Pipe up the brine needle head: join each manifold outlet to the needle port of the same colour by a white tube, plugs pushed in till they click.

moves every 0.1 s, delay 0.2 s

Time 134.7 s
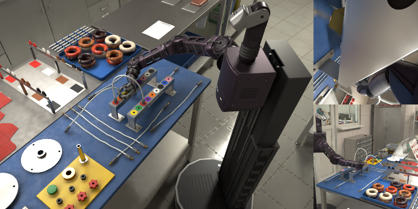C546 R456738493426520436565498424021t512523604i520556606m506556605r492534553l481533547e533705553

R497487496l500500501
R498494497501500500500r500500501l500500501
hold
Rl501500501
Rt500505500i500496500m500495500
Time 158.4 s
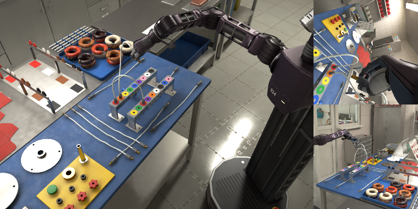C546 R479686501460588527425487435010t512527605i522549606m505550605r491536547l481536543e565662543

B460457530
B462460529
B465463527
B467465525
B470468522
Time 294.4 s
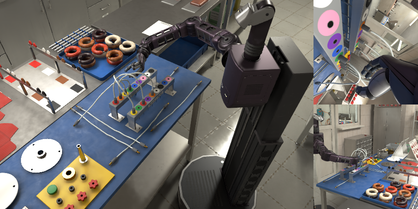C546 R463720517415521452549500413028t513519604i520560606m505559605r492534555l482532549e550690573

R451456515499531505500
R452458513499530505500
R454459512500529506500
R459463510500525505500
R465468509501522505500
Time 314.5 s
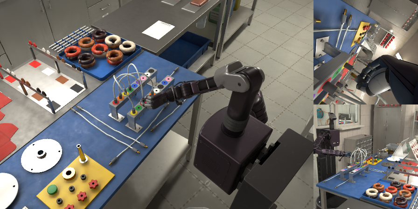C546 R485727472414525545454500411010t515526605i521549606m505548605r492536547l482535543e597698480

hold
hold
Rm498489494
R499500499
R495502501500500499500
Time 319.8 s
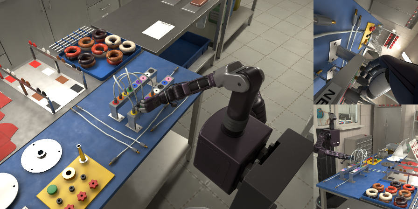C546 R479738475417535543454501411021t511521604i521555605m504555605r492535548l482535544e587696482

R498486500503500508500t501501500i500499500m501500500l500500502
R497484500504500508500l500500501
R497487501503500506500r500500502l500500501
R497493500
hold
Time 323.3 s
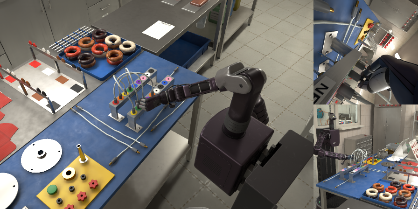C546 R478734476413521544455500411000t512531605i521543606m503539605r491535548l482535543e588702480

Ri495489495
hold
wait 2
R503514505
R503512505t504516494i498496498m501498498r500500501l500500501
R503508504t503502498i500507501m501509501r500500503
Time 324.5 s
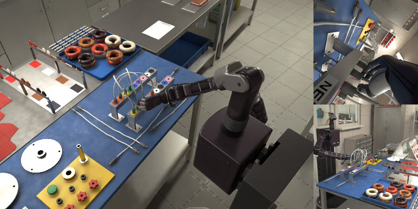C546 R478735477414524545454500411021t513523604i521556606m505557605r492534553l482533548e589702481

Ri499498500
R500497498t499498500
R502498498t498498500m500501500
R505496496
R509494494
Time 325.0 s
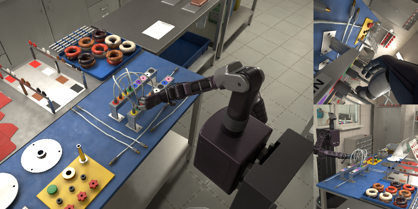C546 R478732476414524545454500411028t514519604i520560605m505559605r492534555l482533550e589700481

R513492492500499499500
R517490489499496499500t500501500
R520489487497491498500
R522490486496486496500
R523491488495482494500
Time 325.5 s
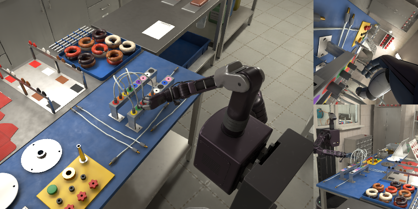C546 R484729473413525542457500410029t512518604i520560605m505560605r492534555l482533550e594698481

R521494489494479493500
R518496490495480492500
R512498492496484493500
R508498495498489495500
hold
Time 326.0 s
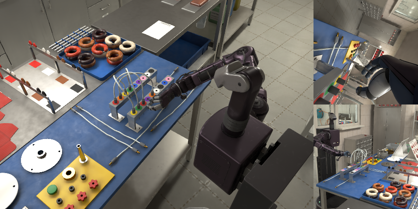C546 R494726467407536513484495401029t512519604i520560605m505560605r492534555l482533550e594676485

hold
hold
hold
R498501497500499499500
R496503492500496498500e494504501
R493506484499492496500e489508502
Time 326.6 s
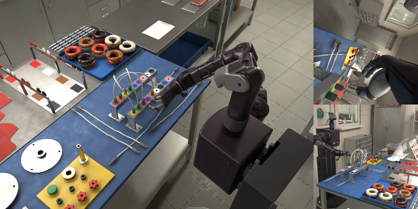C546 R495725466408539506491494401029t512519604i520560605m505560605r492534555l482533550e592672485

R489511477499489493500
R486515471500487491500
R484520468501486488500
R483523466502486487500
R482524468503488486500
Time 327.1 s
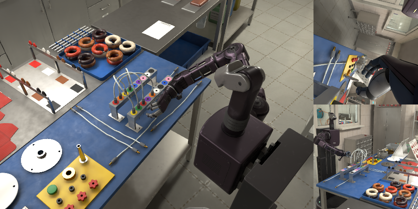C546 R491731456412547491506493400029t512519604i520560605m505560605r492534555l482533550e583673486

R481524470504491486500
R480524474505495487500
R480521478506498488500
R482518483505501490500
R485513488504502493500
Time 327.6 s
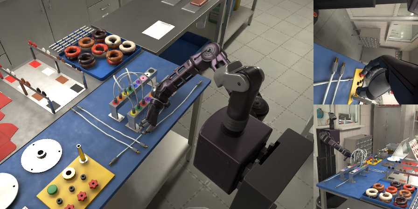C546 R482743442427566482520496402029t512519604i520560605m505560605r492534555l482533550e559671483

R490509492502502496500
R494504496502502498500
R498501497501501499500
hold
hold
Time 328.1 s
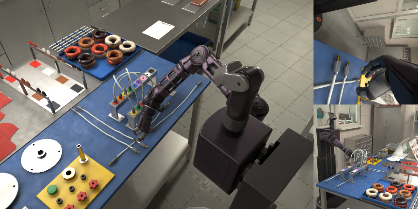C546 R477748439433573487517499402029t512519604i520560605m505560605r492534555l482533550e548670478

hold
hold
hold
hold
R501500498
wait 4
R499500498500502498500
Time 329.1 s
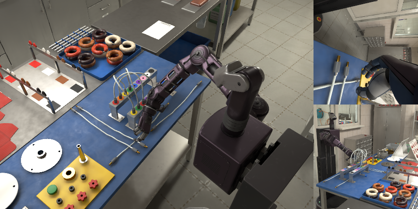C546 R477748438433574487517499402029t512519604i520560605m505560605r492534555l482533550e547670478

R498500498501504495500
R496500497502508490500
R494501495502512485500
R492502495501516480500
R491503494500520477500e471480478
R490503495499521475500e472485477
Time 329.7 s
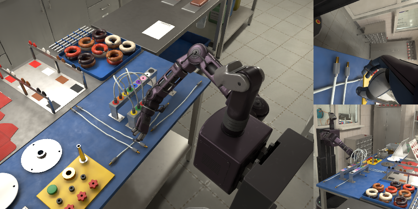C546 R476749438442581494508499400029t512519604i520560605m505560605r492534555l482533550e543666475

R490503495497522474500e475490478
R490503496495522474500e476497479
R491504496493522476500e481504484
R491505497491522476500e484511487
R491504497490521477500e488518492
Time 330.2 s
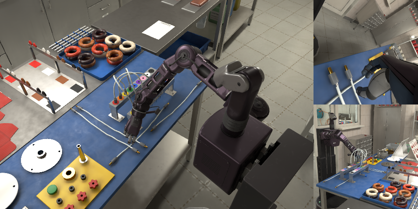C546 R473751436479598505474499404029t512519604i520560605m505560605r492534555l482533550e530660465

R492504498490519480500e492521496
R493504498491516484500e498521500
R496503498493512489500e498518501
R498502498495508493500
R499500499497504497500
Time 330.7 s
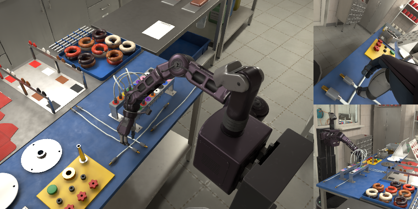C546 R470753435514599491444500417029t512519604i520560605m505560605r492534555l482533550e525668461

hold
hold
hold
R504504496501499500500
R508509493501498500500e502506503
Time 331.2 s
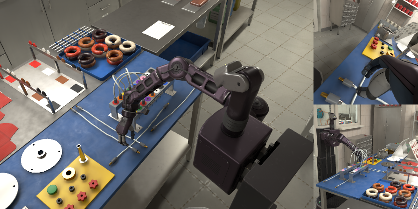C546 R469754435519597485438500421029t512519604i520560605m505560605r492534555l482533550e525671461

R512516490500497500500e505512506
R513520489500497500500
R511521491500497500500e506519505
R506520494e506521504
R502515498e505518503
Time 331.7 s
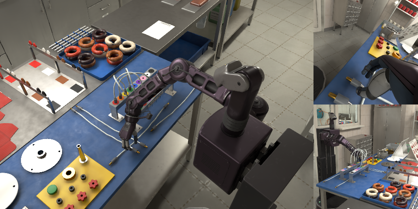C546 R474760432520597486441500419029t512519604i520560605m505560605r492534555l482533550e526674463

R501511499e503513501
hold
hold
R500503499
Rt500504500i500496500m500497501
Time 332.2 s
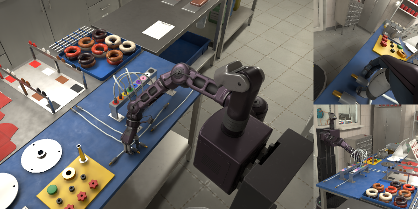C546 R474765431519597486442500419028t512519604i520560605m505559604r492534555l482533550e528681464

hold
Rt500504500i500496500m500497501
Rt500504500i500496500m500497501
Rt500504500i500496500m500497501
Ri500496500m499497501
Rt500504500i500496500m499496501
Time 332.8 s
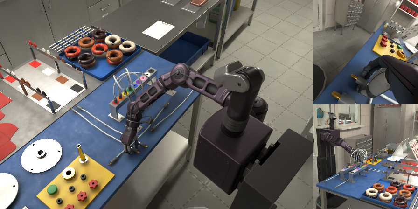C546 R474765431519597486442499419020t513523604i520555605m506557604r492534555l482533550e527682464

Rt500504500i500496500
Rt500499500i500501500m500496501
Rm500496501
Rm500496501
Rm500498501
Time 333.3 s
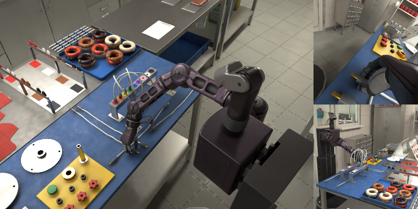C546 R474765431519597486442499418014t512526605i520552606m505553605r492534555l482533550e527682464

Rt501511498i499495499m500497499
Rt502520493i499491497m499494497r500500498l501500498
Rt503526490i498488496m499490495
Rt502523490m499489495r500500497
Ri498488496l501500498
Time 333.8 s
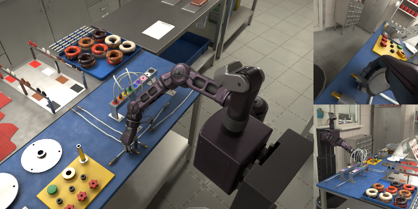C546 R474765431519597486442499418012t513527604i520552605m506551604r492534555l482533549e527682464

Rr500500498
Rr500500498l500500498
hold
R501501500r500500498l500500498
R501499500
R501493500r500501498l500501498e504497504
R501487500e505495506
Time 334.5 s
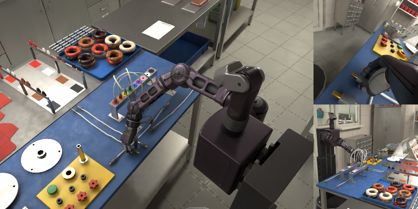C546 R474765431519597486442500418010t513529604i519551605m505551604r492533550l482533545e527682464

R500477499501500501500t501515495i499491497m500492497r500501498e509488509
R500469499502499503500l500501499e511483511
R499459501504499506500r500501499e516476514
R498451502506498510500m499492497e520468515
R497443503508497516500
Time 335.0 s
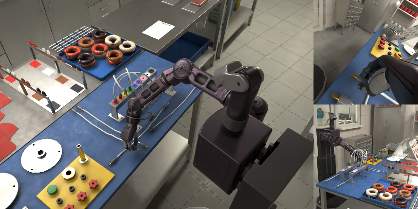C546 R474758431518598487442500418011t512528604i520551605m506552605r492534548l482534543e531677467

R496435504511497522500
R496434505513497525500
R495436506513497526500t502517494r499501499l500501500
R495444505512496523500t503520492i498490496m499491495
R496454504509497520500t503522491i498489496m499489495
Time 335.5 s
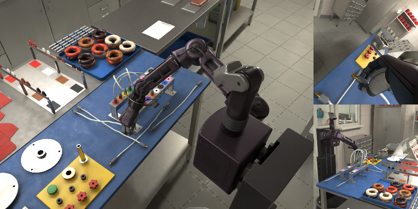C546 R472731434490600502446497416011t512528604i520551605m505551605r492535547l482535543e541656472

R497466503507498515500t503523491
R498477502505499510500t503523490
R499488501503500505500t502516494i499492497m500493497
R499495499501500502500
hold
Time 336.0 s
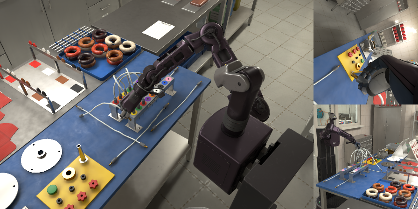C546 R469710437461591515451494413010t512528604i519551605m504551605r491536547l481535543e551640471

hold
hold
hold
B500498502
B500493507
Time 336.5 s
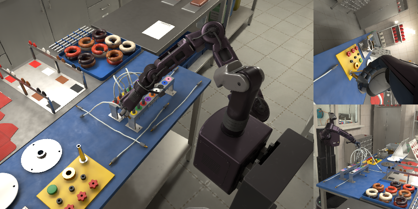C546 R469709437459590516451493413011t512528604i519551605m504551605r491536547l481535543e552640471

B500486515
B500478524
B499469533
B499461540
B500456547
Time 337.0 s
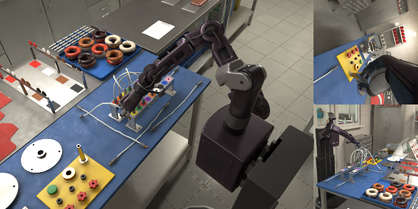C546 R470709437459590515454494411011t512528604i519551605m504551605r491536547l481535543e551640474

B501450553
B501445559
B501440564
B501437567
B502434569
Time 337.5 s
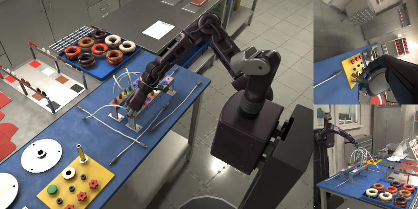C546 R475709436457590507470493405011t512528604i519551605m504551605r491536547l481535543e549640488

B502431572
Rt501515494m500492496 B502431573
B502433572
B502433572
B502435569
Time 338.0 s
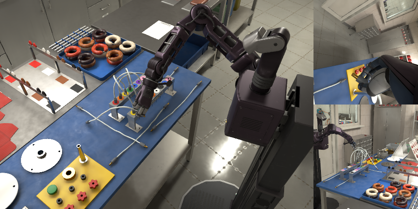C546 R483709439456590496495493400011t512528604i519551605m505551605r491536547l481535543e542640506

B501439565
B501443561
B500447556
B500454549
B500459543
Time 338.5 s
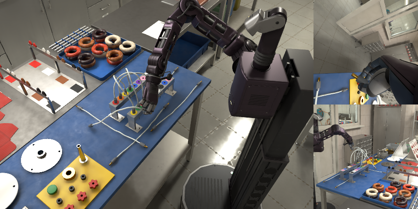C546 R490709441458590486519493402011t512527604i519551605m505551605r491536547l481535543e531640521

B500466536
B500474528
B500482520
B500490511
hold
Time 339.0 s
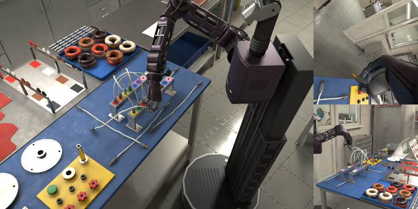C546 R493709444461590480533493406011t512527604i519551605m505551605r491536547l481535543e522639528

hold
hold
hold
hold
R498497502
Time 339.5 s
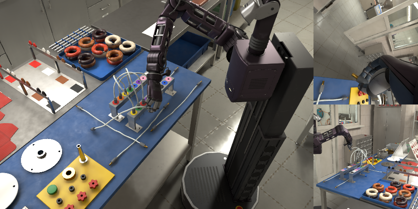C546 R494709444461590479535493407011t512527604i519551605m505551605r491536547l481535543e521640529

R494495503500501501500
R486490507500503501500
R478485512500504502500
R469479517500505502500
R463475521500506503500
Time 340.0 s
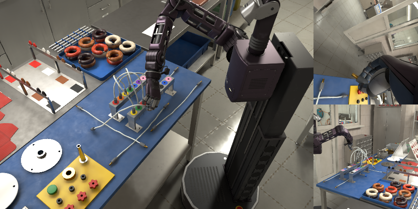C546 R491707446460590480534493406011t512527604i519551605m505551605r491536547l481535543e521640531

R456471525501507503500
R452468527501508504500
R450467528501508505500t500516495
R450468529500507506500t501518494i499491497m500491496
R450471529500506509500t500515495i499492497m500492496
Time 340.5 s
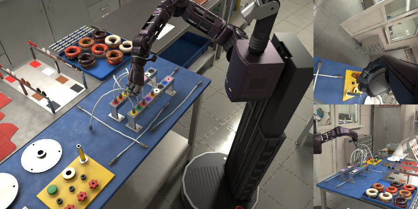C546 R472695457455588484524495403011t512527604i519551605m505551605r491536547l481535543e523642537

R452476529500505512500t501517494i499492497
R458485525500503514500
R466495521500501514500t502520493i499491497m500491495
R475507515500500513500t503522492i498490497m499489495
R483517512500499511500t503523491i498490496
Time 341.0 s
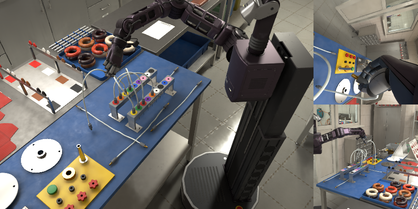C546 R448683471442580488516497401011t511527604i520550604m505551605r491536547l481535543e521645538

R491525510500498509500t503519493i498491497m499490496
R497530511500497507500t502515495i499493497m500492496
R501530515499494507500
R503528522498492507500
R504526531498488508500
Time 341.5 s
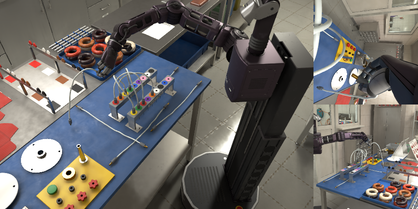C546 R440691478429569487519500402011t511527604i519550605m505551605r491536547l481535543e520655542

R505525537498486508500
R506523541497484510500
R507523543496483510500
R510523544495484511500
R513524541494486511500t503519493i499492498m500492497
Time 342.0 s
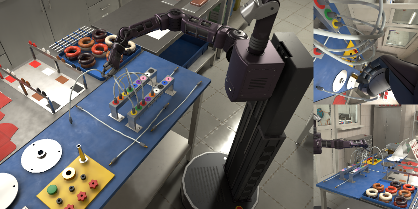C546 R441703492425559470537500407011t511527604i519550604m505551605r491536547l481535543e523671553

R518525537494488511500t503518494i499493498m500493497
R522526533494490511500
R525526530493492511500
R528526526493493510500
R529523520494494509500
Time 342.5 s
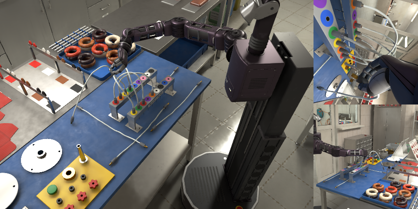C546 R447715511425542449557500418011t512528604i520551605m506552605r491536547l481535543e530686561

R529519513495495507500
R528515506496496505500
R527511500497497504500
R525506493
R523503490499499501500
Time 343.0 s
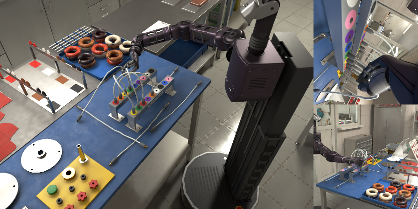C546 R460725520426526438564500423011t512528604i519551605m506552605r491536547l481535543e541694569

R519501489
R515500490
R511499493
R507500495
hold
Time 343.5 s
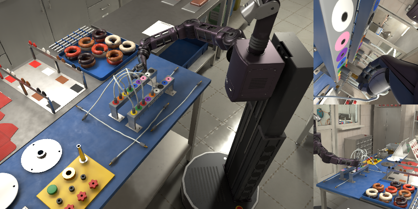C546 R470727517426524437565500424011t512528604i519551605m506552605r491536547l481535543e548695574

hold
R501499499
hold
hold
R501505500499500500500
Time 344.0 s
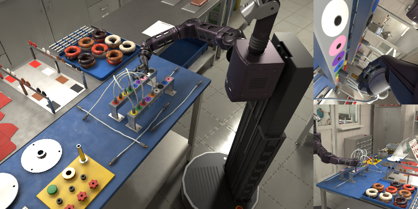C546 R472727516426524437565500424011t512528604i519551605m506552605r491536547l481535543e549694575

R501510501497500501500
R502517501496500501500
R501519501496500501500
R502518500
R501513500
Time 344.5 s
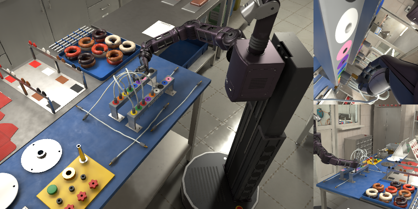C546 R472730516426521436565498424011t512528604i519551605m506552605r491536547l481535543e549697574

R501507499
R501505498
hold
hold
hold
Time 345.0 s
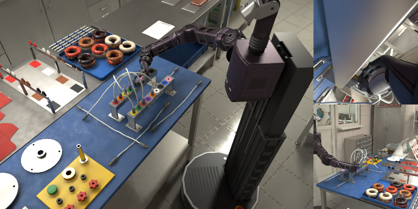C546 R472736516426520435565497424011t512528604i519551605m506552605r491536547l481535543e548700572

hold
R500502500t503520492i499490497m499490496
R500504500t503525489i498488495m499488494
R500507500
R500508499t504528486i498485494m499486493
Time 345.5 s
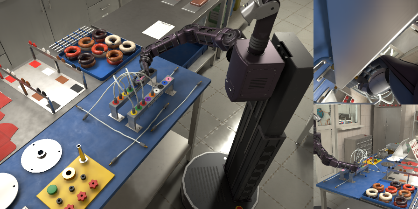C546 R472736516426520435565497424011t512528604i520551605m506551605r491536547l481535543e548701572

R499509500t506531484i498484493m499484492
R499510500t507534481i498482492m499482490
R498508500
Re498499499
Rt509533481
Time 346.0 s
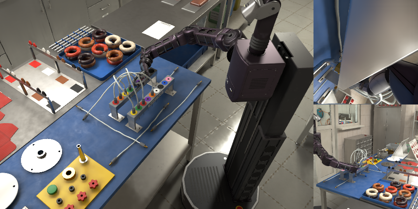C546 R472739516426519435566497425009t510529604i521550605m505552605r491536547l481535543e548702571

hold
hold
hold
R499504501t505519493i494491497m501490496
R499502500t500500501i500499500m500499500
